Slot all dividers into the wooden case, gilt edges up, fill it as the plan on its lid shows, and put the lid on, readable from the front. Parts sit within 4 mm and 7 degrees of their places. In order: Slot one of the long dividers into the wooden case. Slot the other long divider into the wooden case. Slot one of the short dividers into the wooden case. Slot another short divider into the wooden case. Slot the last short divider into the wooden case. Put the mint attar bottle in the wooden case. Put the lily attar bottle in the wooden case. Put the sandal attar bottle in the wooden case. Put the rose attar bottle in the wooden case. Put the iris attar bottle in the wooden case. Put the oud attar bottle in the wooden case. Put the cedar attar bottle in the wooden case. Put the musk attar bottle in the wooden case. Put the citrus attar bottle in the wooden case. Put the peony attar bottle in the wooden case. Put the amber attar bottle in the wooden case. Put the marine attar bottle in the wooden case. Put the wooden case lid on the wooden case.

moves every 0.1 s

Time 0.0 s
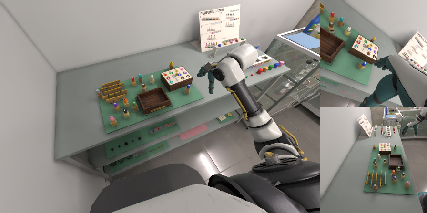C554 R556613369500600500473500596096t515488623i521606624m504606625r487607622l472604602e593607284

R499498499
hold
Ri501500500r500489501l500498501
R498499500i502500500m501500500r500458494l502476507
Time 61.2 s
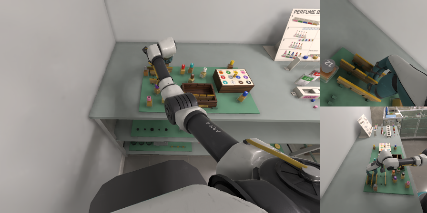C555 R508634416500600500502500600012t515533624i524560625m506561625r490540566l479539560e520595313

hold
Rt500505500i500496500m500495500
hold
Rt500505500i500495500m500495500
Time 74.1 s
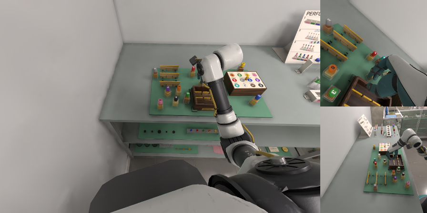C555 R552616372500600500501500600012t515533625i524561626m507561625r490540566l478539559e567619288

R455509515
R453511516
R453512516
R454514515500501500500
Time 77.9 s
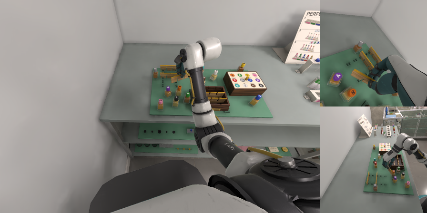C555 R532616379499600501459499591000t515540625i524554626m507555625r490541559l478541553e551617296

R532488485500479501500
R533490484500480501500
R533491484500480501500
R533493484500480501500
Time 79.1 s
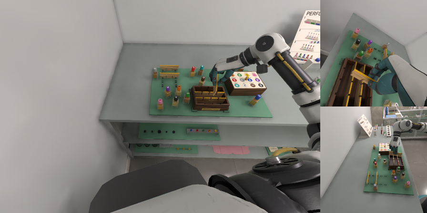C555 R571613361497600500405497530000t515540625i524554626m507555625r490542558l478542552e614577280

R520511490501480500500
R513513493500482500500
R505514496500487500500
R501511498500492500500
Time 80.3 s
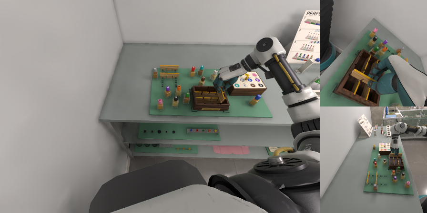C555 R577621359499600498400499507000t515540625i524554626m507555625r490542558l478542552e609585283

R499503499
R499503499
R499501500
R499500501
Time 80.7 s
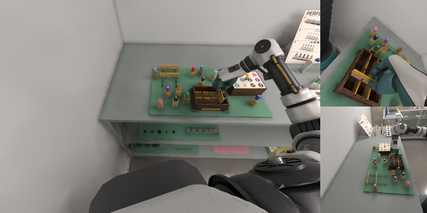C555 R577623359500600498400500508000t515540625i524554626m507555625r490542558l478542552e609586283

R499499500
R499499498
R499498496
R499499496
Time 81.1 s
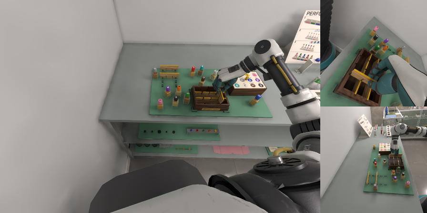C555 R576623359500600498400500508000t515540625i524554626m507555625r490542558l478542552e609585283

R499500498
R500501500
hold
R499499500
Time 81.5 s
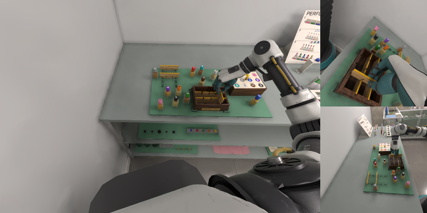C555 R577624359500600498400500508000t515540625i524554626m507555625r490542558l478542552e609586283

hold
hold
hold
R499500499
R498503499501499499500
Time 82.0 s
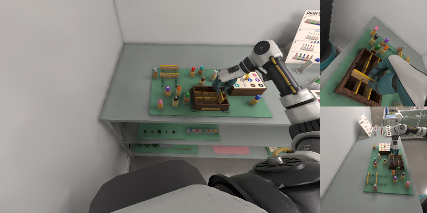C555 R576624359500600498400500508000t515540625i524554626m507555625r490542558l478542552e608586283

R498506499
R499506499
R500505499
R499504499t502508497i499496499m499497499r499501499
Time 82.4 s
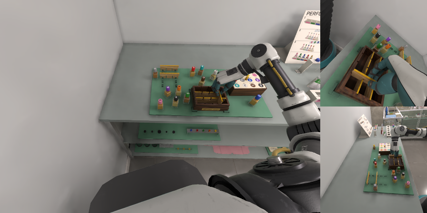C555 R576627359501600499400501507000t515540625i524554626m507555625r490542558l478542552e608588283

R497502499
R496500499
R498499500
R501499501
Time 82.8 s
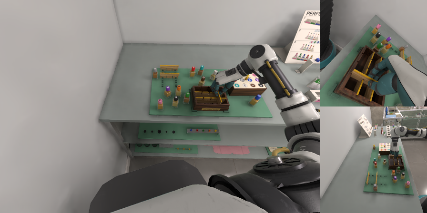C555 R576628359501600499400501507000t515540624i524554626m506556625r490542557l478542552e607589283

R504499500
R504499498
R501500497
R497500497
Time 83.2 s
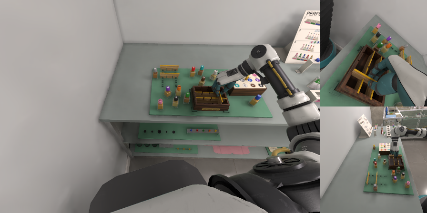C555 R577628359501600499400501507000t515540624i524555626m506556625r490542557l478542552e608588283

R495500498
R495500500
R498500500
R500500500
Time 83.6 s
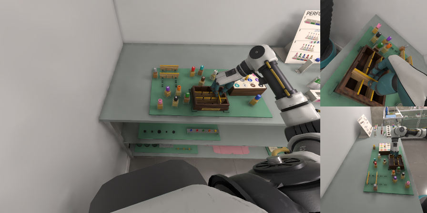C555 R576628359501600499400501507000t515540624i524555626m506556625r490542557l478542552e607589283

R501500499
R500499499
hold
hold
R499502499
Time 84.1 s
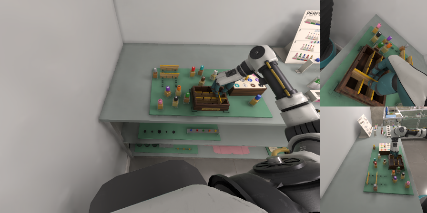C555 R576629359501600499400501507000t515540624i524555626m506556625r490542557l478542552e607589283

R499506499
R499509499
R499508499
hold
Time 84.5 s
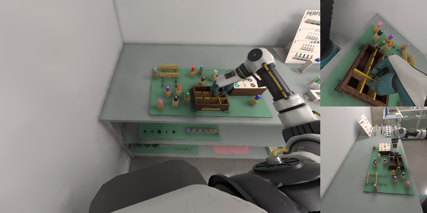C555 R576632359501600499400501507000t515540624i524555626m506556625r490542557l478542552e606590283

R499501499
Rt500507498i499495498m500496498
hold
hold
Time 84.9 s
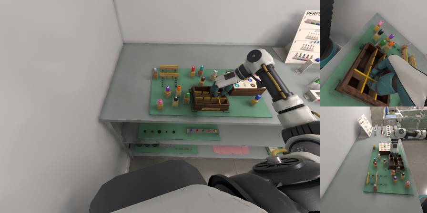C555 R576633359501600499400501507000t515539624i524554626m506555625r490542557l478542552e606591282

hold
Rt500504499i500498499m500498499
R499498499t500501500i500501500m500500501
Rt500498500i500502500m500502500
Rt500496500i500504500m500504500
Rt500494500i500506500m500506500r500500502l500500502
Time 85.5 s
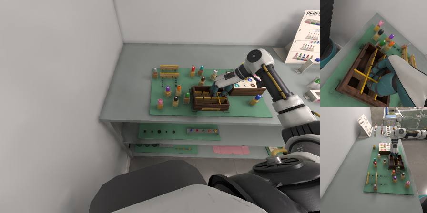C555 R576633359501600499400501507006t515536625i524557626m506558625r490542557l478542552e606591282

Ri500504500m500503500r500498503l501498503
Rt500498500r501497504l500499502
Rr500498504l501498503
R499494499500501500500r500499503l501498503
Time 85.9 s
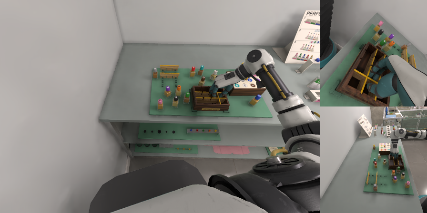C555 R576633359501600499400501507012t515533625i524560626m506560625r490540562l478540555e606591282

R499485499r500500502l501499503
R497478501500505500500r500500502
R495476503500512500500l500500502
R488478507500518500500r500500502
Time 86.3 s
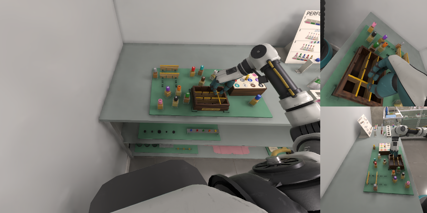C555 R575625360501600498402501518012t515533625i524560626m506560625r490539565l479539559e609586282

R480480513501520500500r500501501l500500501
R472484518501520500500r500501501
R467489522501521500500
R465493524500521500500
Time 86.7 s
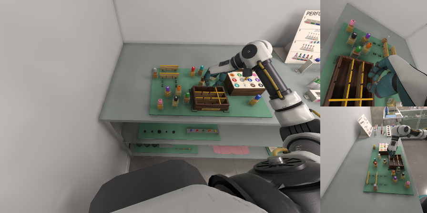C555 R565620367500600499410501544012t515533625i524560626m506560625r490540566l479539560e605591284

R464496525501521499500
R464498525501521499500
R464500525501521499500
R465501524501521500500
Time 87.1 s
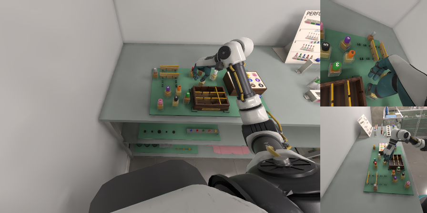C555 R551620378500600499427501568012t515533625i524560626m506560625r490540566l479539560e586605293

R464502524501521500500
R466503524501520499500
R465505524500520499500
R465506523500521499500
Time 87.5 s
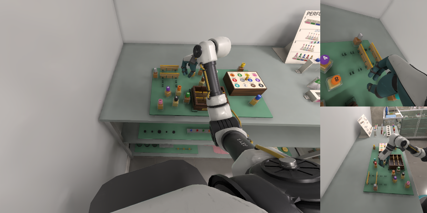C555 R538622388500600499448501586012t515533625i524560626m506560625r490540566l479539560e561613300

R465507523501521499500
R467507523501521499500
R468508522501521499500
R471508520501521499500
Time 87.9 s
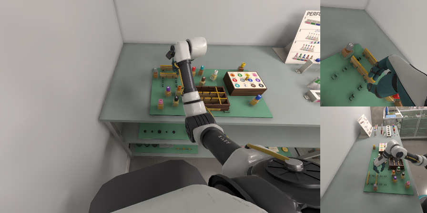C555 R525625397500600499475501597012t515533625i524560626m506560625r490540566l479539560e539612303

R475508517501520499500
R481508513501519499500
R487507509501517500500
R492504504501513500500
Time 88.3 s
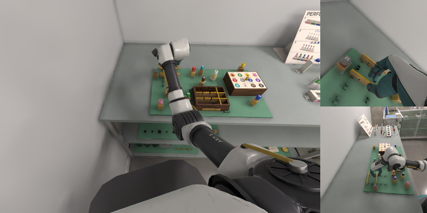C555 R518628403500600500500500600012t515533625i524560626m506560625r490540566l479539560e527608304

R496501501
hold
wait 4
R500499498
hold
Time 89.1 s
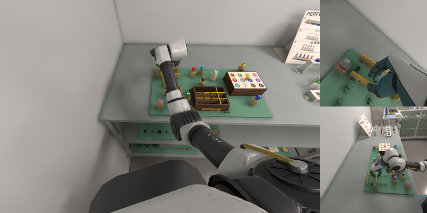C555 R518629403500600500503500600012t515533625i524560626m506560625r490540566l479539560e525608304

hold
hold
R500503499
R500508498500501499500
R500512498
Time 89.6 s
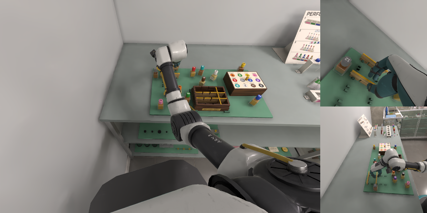C555 R518631403500600500503500600012t515533625i524560626m506560625r490540566l479539560e526609304

R499511498
R499507499
hold
hold
